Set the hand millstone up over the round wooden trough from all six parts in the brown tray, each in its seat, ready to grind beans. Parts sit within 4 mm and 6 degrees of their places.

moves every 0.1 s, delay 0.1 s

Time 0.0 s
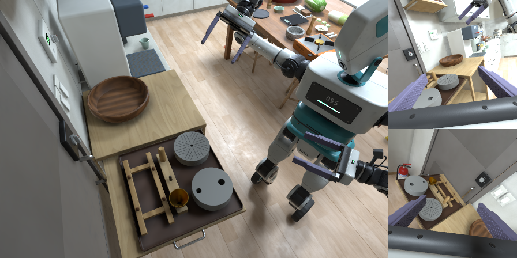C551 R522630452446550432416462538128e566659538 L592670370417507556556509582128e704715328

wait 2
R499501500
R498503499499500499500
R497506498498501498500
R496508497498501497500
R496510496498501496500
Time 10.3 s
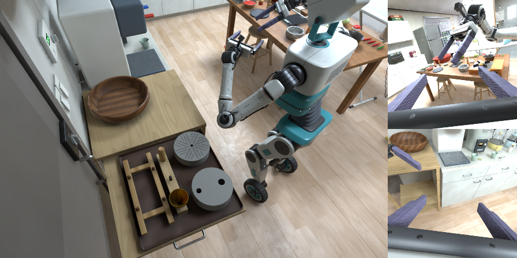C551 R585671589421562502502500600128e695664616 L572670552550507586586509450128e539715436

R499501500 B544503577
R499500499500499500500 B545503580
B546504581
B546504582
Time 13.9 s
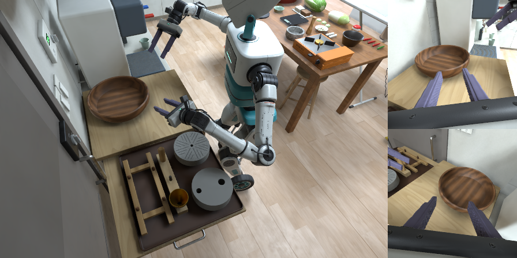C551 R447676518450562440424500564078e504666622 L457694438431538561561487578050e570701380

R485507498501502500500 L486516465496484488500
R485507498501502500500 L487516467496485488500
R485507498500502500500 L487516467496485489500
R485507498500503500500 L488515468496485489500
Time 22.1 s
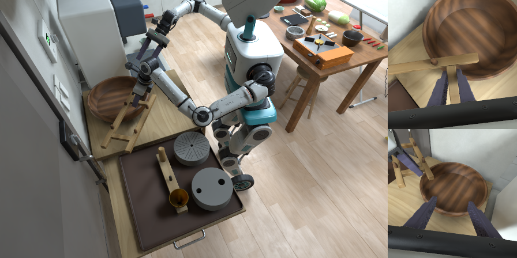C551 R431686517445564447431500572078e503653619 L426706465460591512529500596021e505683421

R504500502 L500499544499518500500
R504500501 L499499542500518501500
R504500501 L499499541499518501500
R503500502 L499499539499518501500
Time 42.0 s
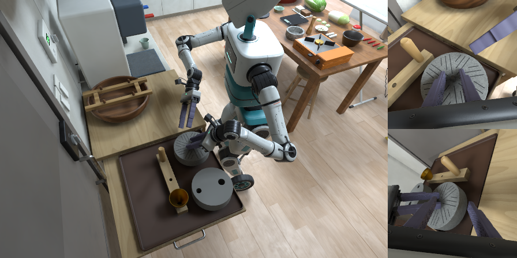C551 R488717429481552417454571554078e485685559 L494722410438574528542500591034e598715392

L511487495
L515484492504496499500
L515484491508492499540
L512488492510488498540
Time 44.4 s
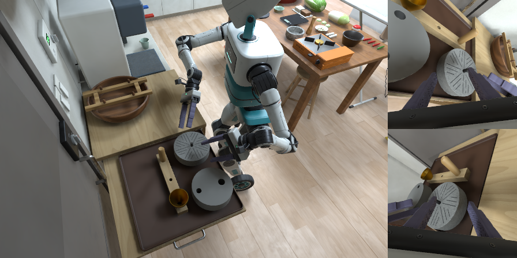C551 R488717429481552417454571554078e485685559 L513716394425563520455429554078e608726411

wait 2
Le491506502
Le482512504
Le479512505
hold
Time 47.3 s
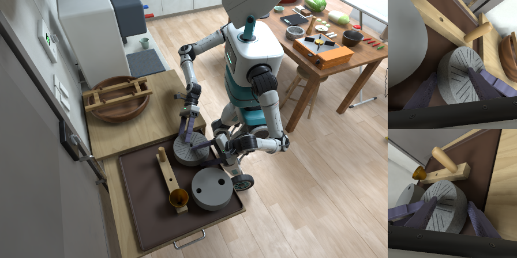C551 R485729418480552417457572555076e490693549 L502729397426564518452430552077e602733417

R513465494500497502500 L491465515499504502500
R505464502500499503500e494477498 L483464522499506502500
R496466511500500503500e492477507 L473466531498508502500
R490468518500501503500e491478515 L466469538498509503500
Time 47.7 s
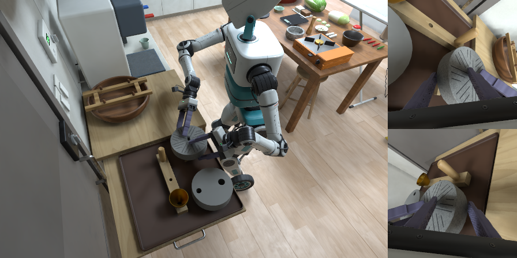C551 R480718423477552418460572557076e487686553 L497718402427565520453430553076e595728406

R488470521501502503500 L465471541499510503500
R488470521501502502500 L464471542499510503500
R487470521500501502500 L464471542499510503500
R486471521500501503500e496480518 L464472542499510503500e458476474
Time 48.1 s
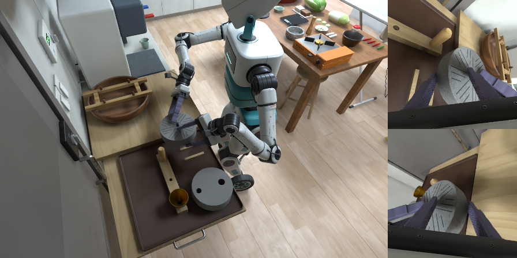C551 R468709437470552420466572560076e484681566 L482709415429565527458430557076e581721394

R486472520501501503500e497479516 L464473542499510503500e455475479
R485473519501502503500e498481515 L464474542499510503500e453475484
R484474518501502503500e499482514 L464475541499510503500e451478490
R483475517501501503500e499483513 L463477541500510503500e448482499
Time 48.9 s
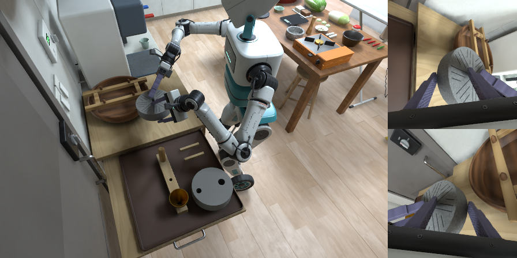C551 R441696464455552428478572566076e485672587 L451697440435565539469430564076e543707392

R477482514501501503500 L460484540500510503500
R476482514501502504500 L460483540500510503500
R476483513501502504500 L461485540500510503500
R475485512501501503500 L460486540500509503500
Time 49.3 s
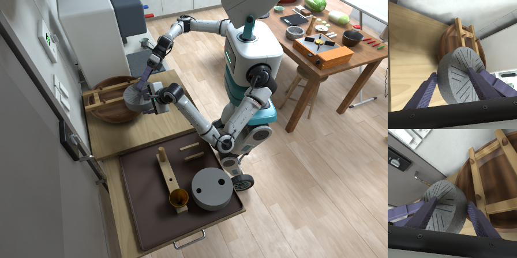C551 R426694477449553432484572568076e486671592 L434694451439565546475430567076e526702401

R474486512501501503500 L460487539500509503500
R473486511501502504500 L460487539499509503500
R473486510501502504500e498493495 L460487539499509503500
R472487510501502503500e498492494 L460488539500508503500
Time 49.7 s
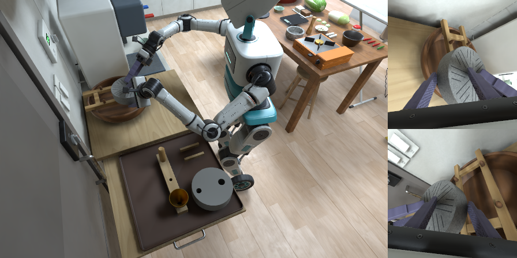C551 R408694489443553437490571569076e487670594 L413694463445565552483430569076e513694412

R472487510501502503500e497492492 L461488539500508503500
R474486508501502503500 L463486537499508503500
R476486506501502504500 L466486536499507503500
R485489500501501504500 L477490530499505504500
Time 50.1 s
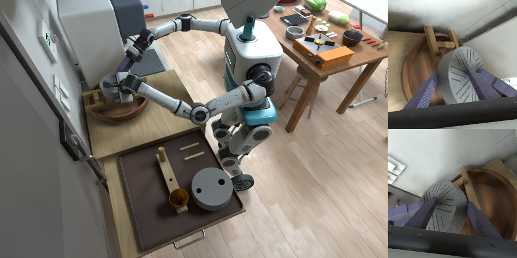C551 R395694498439553441494571570076e487670593 L398695472449565556488429570076e503681427

R496495494 L489496524499504503500
R503494488 L497495518
R506488485501497503500
hold
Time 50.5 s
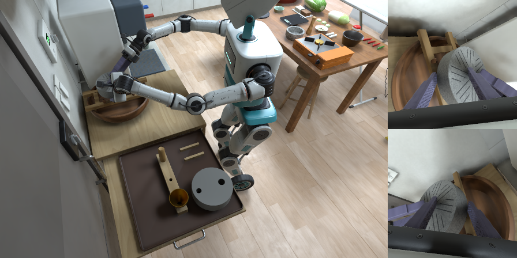C551 R392698500438553442496571570076e487671593 L395698474449564557489429570076e501678431

R508485485
hold
R509490485501497504500 L504491515500502504500
R511494485 L506495515
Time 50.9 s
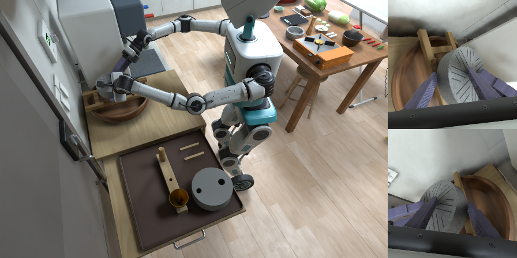C551 R392698500437553443495571570076e487672593 L395698474448564557490429570076e502679430

R510498484501497504500 L506499515500503504500
R509498485 L504498515
R508498485501496503500 L504499516
R507497485 L503498515
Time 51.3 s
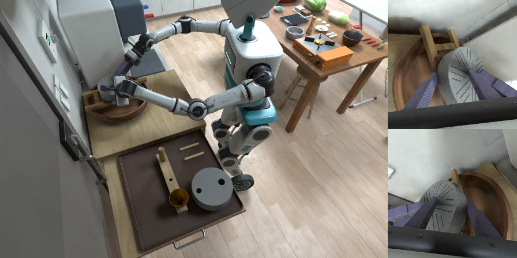C551 R393703500437552443495571571076e487674594 L396704474447563557490429569076e503685429

R505496488501497502500 L502496511500503502500
R504495492501498502500 L501495508500502501500
R502496496501499501500 L501496504499501500490
R500499499502500501500 L500499501498501500500
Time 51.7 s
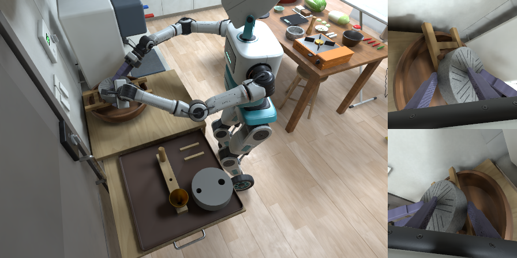C551 R393705501437551442495572569075e487676594 L396706473447561559491427568074e503686429

R500500500502500501500 L500500500
L500500501
L500500502496500500504
R500500499 L500500502
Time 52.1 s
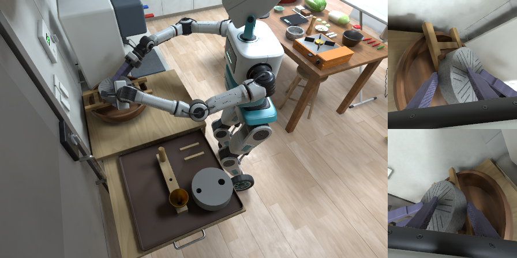C551 R393705501436550441495573568073e488677594 L396706473447560560491426566072e504686429

hold
hold
hold
hold
hold
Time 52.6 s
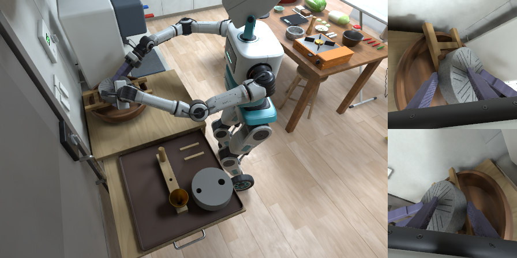C551 R393705501436550441495573568073e488677594 L396706473447560560491426567072e504686428

R500500499504499501510 L500500502496501500510
R500500499504499501508
L500500500497500499500
hold
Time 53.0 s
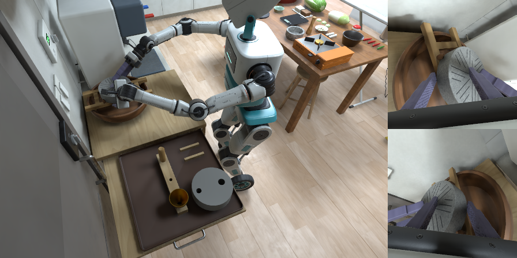C551 R393705501436550441495573568081e488677594 L396705474448562558491428569082e503685429

R500500499504500500500
hold
R500497503 L500499499
R501493510 L500497495
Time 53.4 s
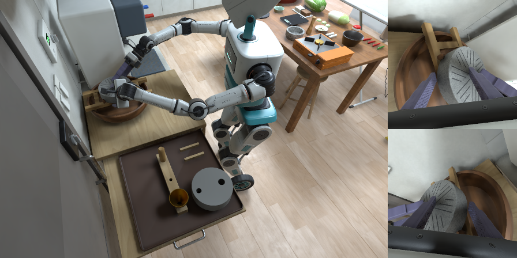C551 R393705500437552443495571570081e487675594 L396706473448563558491429569082e503684429

R507485512500502500500 L501495491
R517476508500505500500 L504494487500501501500
R527471502500507501500e505485515 L507494483500503502500
R535470498501508500500e504485511 L511495480501504503500
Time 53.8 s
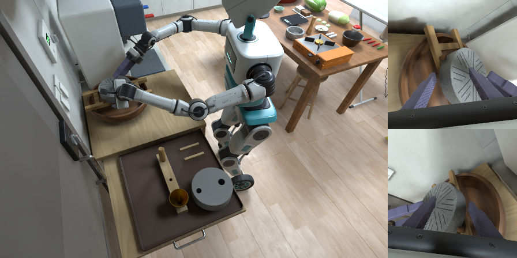C551 R398697504433552446498571571081e489671600 L397704469448562558492429570082e504684426

R539472492501509500500e501486503 L514495478501505504500e508512485
R540476486500509500500e497487494 L516497476501506504500e509512483
R540483480500509500510 L516497474501507504509e509507482
R540488475500509500500 L516496474501507504500
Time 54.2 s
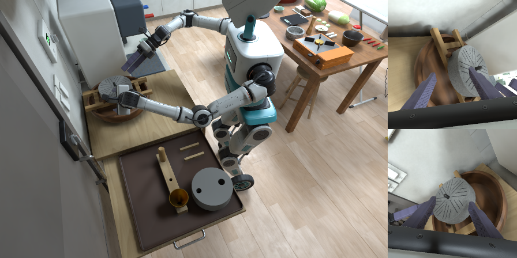C551 R415686500426551456507571570081e489666598 L403702459449559563502428569082e508689418

R540494472501509500500 L517498474501507504500
R539499469501509500500 L517500474500507504500
R536505467500509500500 L516499474500507504500
R532511466500509500500e492498450 L516500474501507504500
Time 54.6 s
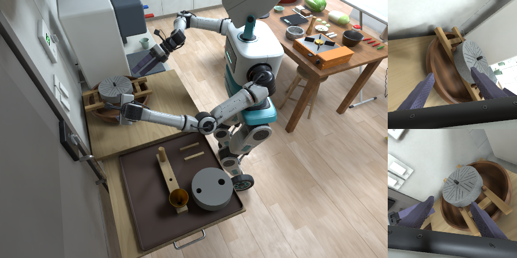C551 R432684487421551466516570569091e484664581 L410701448452555569514428568091e512690411

R527519466500510500500e496500445 L517502474501507504500e509502488
R522527466501510500500 L517503474501506504500
R516534468501510500500 L516504475501506504500
R510537472500510501500 L514501477501506504500
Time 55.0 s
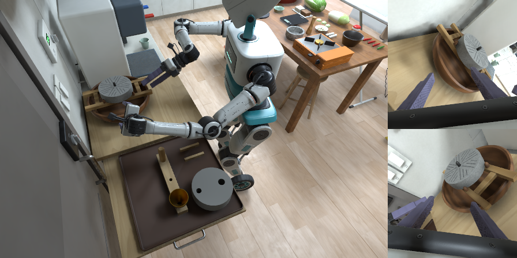C551 R442693473417551479526570566091e483666557 L417702436456551574525428565091e516691405

R506540476500509501500 L514504480500506503500
R502539479500507500500 L511504482500505503500
R500534483500506500500 L509503486500503502500
R499526488500504500500 L507502490500502501500
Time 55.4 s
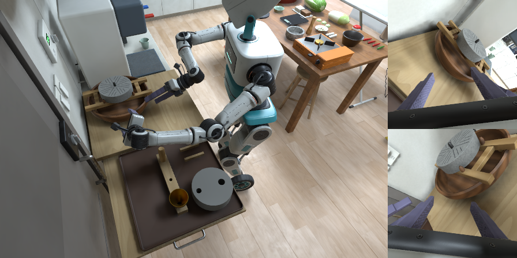C551 R444710463414550490534570562091e488675542 L423703427459548578534429562091e518689402

R499516493500502500500 L504501494500502501500
R499507497 L502500497
hold
R500500500500500500500
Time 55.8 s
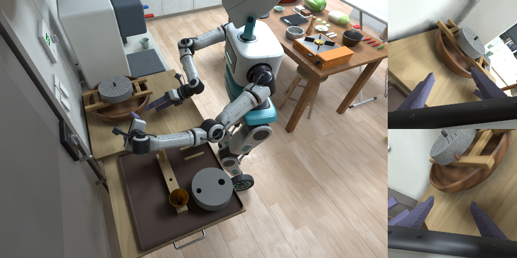C551 R444716460414550493536570561091e489678539 L424704425460548578536429561091e518689402

hold
hold
B500500502
B500500509
B500500521
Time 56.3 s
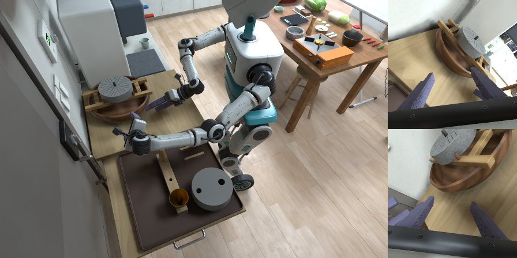C551 R444716458414550492535570562091e489678538 L425704423459548578535429562091e519689401

B500500533
B500500543
R501500499 L501500499 B500500552
L501500499 B500500560
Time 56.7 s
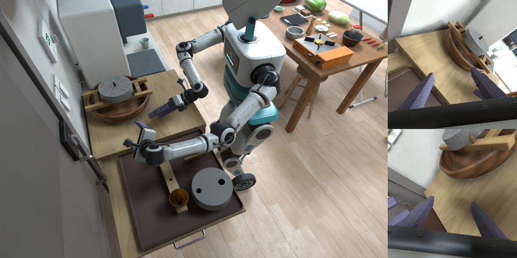C551 R452716442416550481527570565091e486678526 L437704405450548572527430565091e533689394

R501500499 B500500567
B500500572
L500500499 B500500576
B500500578
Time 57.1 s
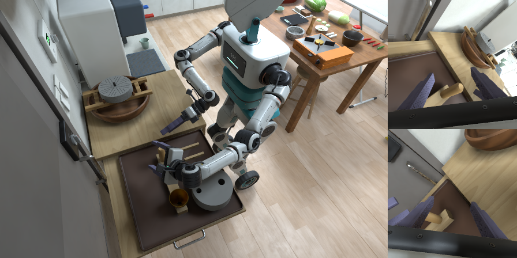C551 R470716416421550464513570570091e485678505 L463704376436548560513429570091e559688387

R500500499 L501500500 B500500578
B500500576
B500500572
B500500567
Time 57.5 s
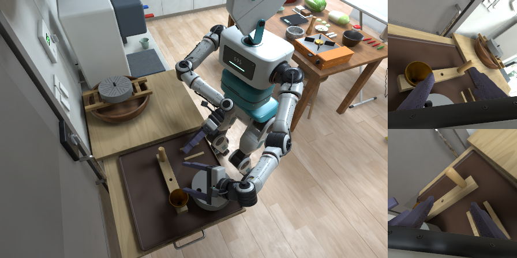C551 R498716390433550445495570571091e489678483 L502704351422548542495429571091e588689385

B500500560
R500499501 L499500500 B500500552
R499499501 B500500542
L498499501 B500500532
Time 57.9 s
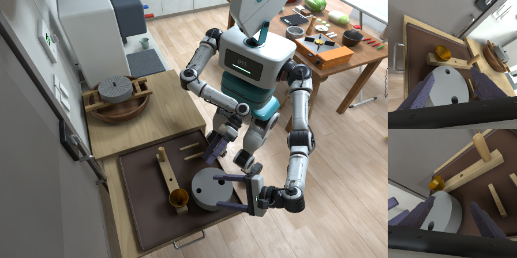C551 R515716380441550436485570569091e495678469 L524704341417547531485429569091e608688388

B500500521
R499500500 B500500510
R498500501 L498501501
hold
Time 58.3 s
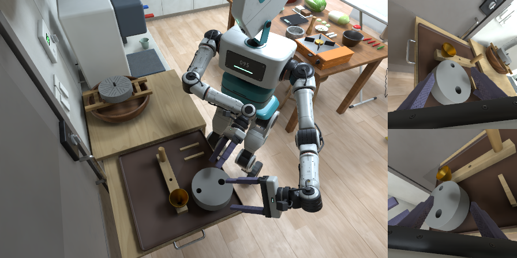C551 R520716378444550434482570569091e496678466 L530704339416548527482429569091e613688389

R500500500
hold
hold
hold
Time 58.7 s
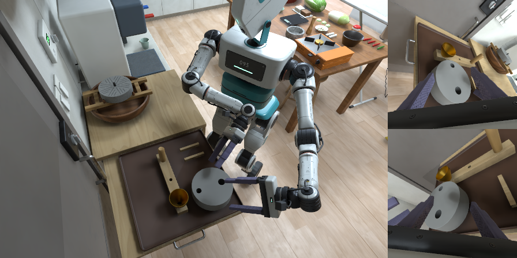C551 R519716378444550434482570569091e496678466 L530704340417548527482429569091e613689389

hold
Re500493499
Re500484498
Re502482497
hold
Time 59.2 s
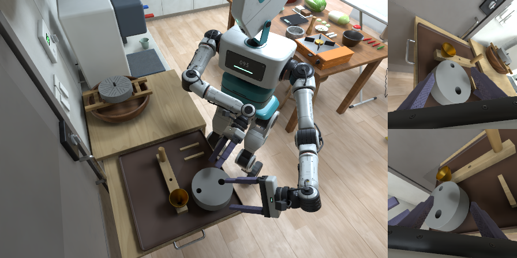C551 R520716378444550434482571569091e496672465 L530704340416548527482429569091e613688389

hold
hold
R498504499 L499507500
R497508497 L497515501
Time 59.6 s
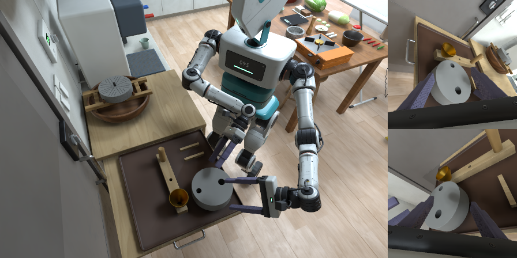C551 R519716378444550434482570569091e496672465 L530705340416548527482430569091e613689390

R496513495 L495524502
R495516493 L494530502
R493517491 L492536502
R491516490 L490537502
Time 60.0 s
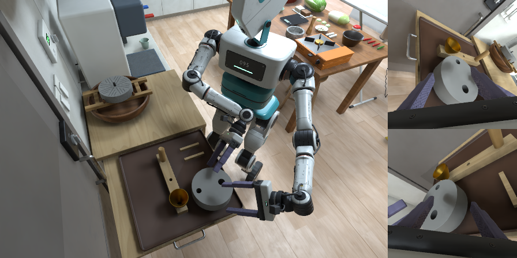C551 R517723375444550434482570569091e497676465 L527717341416548528482429569091e611693391

R491513489 L487530504
R492510490500500500500 L485520505
R494507492 L486513505
R495505493 L487508504
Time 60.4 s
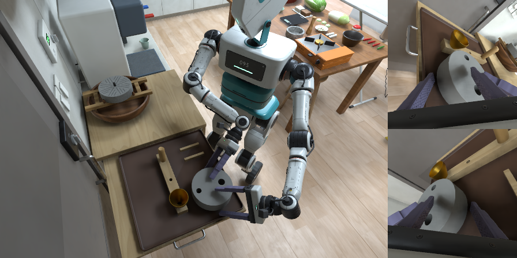C551 R513728371444550434482570569091e498678465 L521727343416548528482429569091e607696393

R498502492 L492504506
R502500490500500500489 L495501509500500500490
R504500489 L497500511
R504499489 L497499513
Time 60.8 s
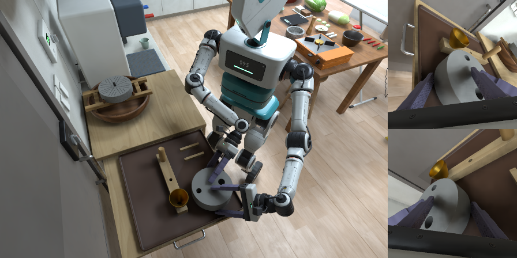C551 R512728368442550436483570569091e500679464 L519728345416548526481430569093e609700394

R505499488 L496499513
hold
hold
hold
hold
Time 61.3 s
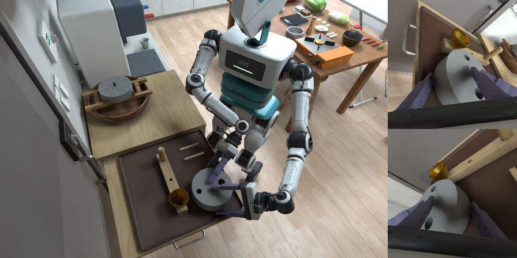C551 R512728368442549435484571568090e501679464 L519728344416548524480431569093e610701395

hold
R506491488 L495491514
R506483489 L495482515
R505472490 L493472516
R502463492e500480498 L490462519
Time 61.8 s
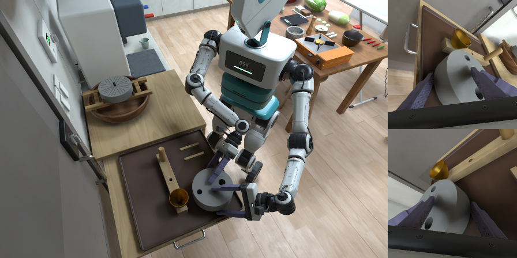C551 R513727367443552436485570570090e500677464 L520727343416549524477429566091e611701394

R497458498499495502500e488475502 L486456524498504503500e498501501
R492457503499493502500 L481455530497503503500
R485456509499491502500 L475455536497501503500
R482456513500490502500 L471455541497500503500
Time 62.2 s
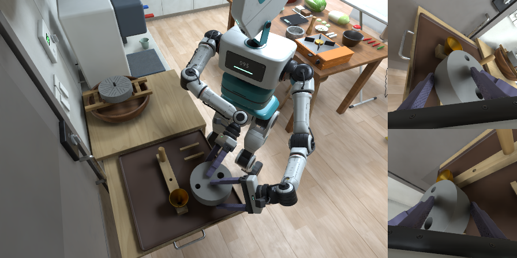C551 R508714371446551434483571569090e488668468 L517714347416550520474429565091e613702395

R481457515500489502500 L470455543497499503500
R481457515500489502500 L469456542497499503500
R480458514500489503500 L467457541497499503500
R478459513499489503500e469478533 L465458540497499503500e479497501
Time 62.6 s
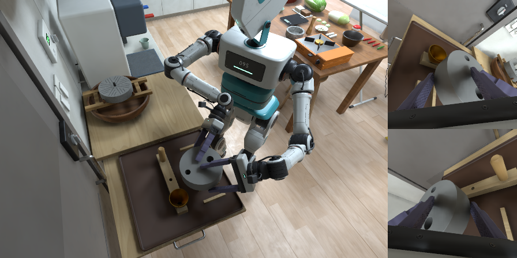C551 R496700380453552428476571566089e470662482 L507701358414550511466429561090e612704396

R476461512499488503500 L463460538496499503500e474494501
R475463511499488503500 L461462537496499503500e472491501
R473465509499488503500 L459464535497498503500
R472467507499488503500 L457466533497498503500
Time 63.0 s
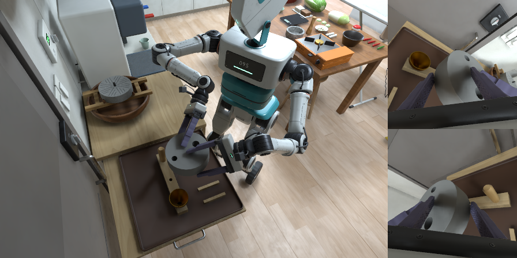C551 R480690388462551423469571563089e457657501 L494690367413550501460429557090e603702397

R471470505499488503500 L455469531496498503500
R470473504499487503500 L453472530496497503500
R469475502499488503500 L452475527496497502500
R469477500498488504500e495493522 L451476525496497502500
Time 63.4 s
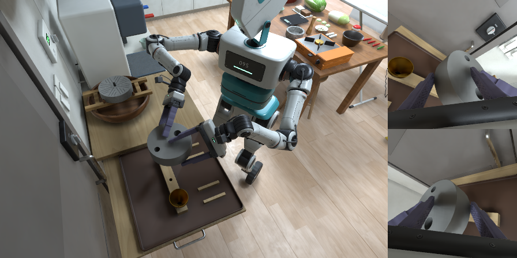C551 R461683393473552419461571559089e450658518 L477683374414550491453428552090e590696399

R470479497498488504500 L451479522496497502500
R470480496498488504500 L451481521496498502500
R472482495498489504500 L452482519496498502500
R475483494498490505500 L455483518496498502500
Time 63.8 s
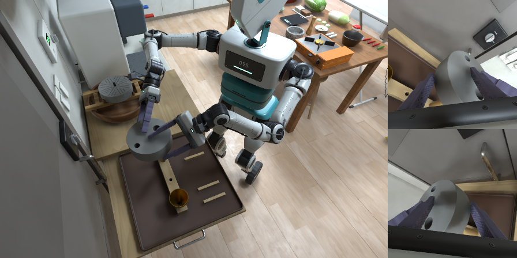C551 R441681395483552417455571554089e449658526 L459681377415550482448429547090e575689405

R484483493498491505500 L463484517496499502500
R494483493498492504500 L473484516496500502500
R506482493 L484483515
R514482493 L491483514
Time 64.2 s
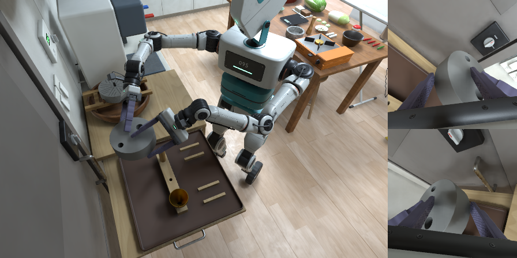C551 R428682395489552416452571551089e448660525 L447682378416550476445428543089e568684409

L494483514
hold
B500500499
B500500493
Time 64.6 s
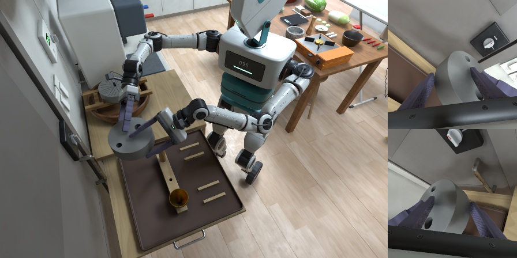C551 R428681395488552416452571551089e449660525 L447681378416549476445428543089e568684409

B500500481
L493483516 B500500467
R514483496497496504500 L492483518 B500500454
L492483518 B500500443
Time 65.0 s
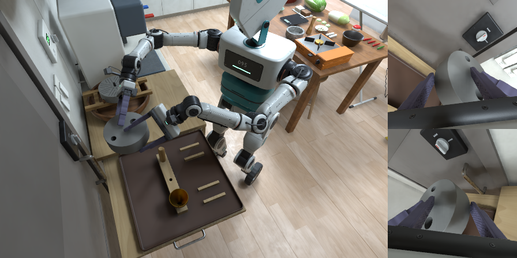C551 R418681409480552417456571555089e450660537 L435681390414549484450428548089e559684411

B500500435
R516483493 B500500429
L497483517 B500500426
B500500426
